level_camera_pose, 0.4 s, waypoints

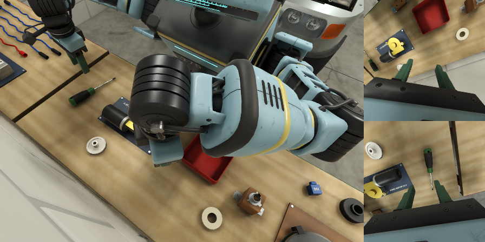R -321 479 512, 0 100 0, -75 0 66, 50. L -30 394 182, -5 99 13, 24 14 -96, 58. Base. Camera 1494, 3 85 53, 100 -3 0
R420620378500600500425500566050 L493598295495599513524514404058 B500500500

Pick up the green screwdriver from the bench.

R419634385500600500428500570050 L495596297491596525462520410058
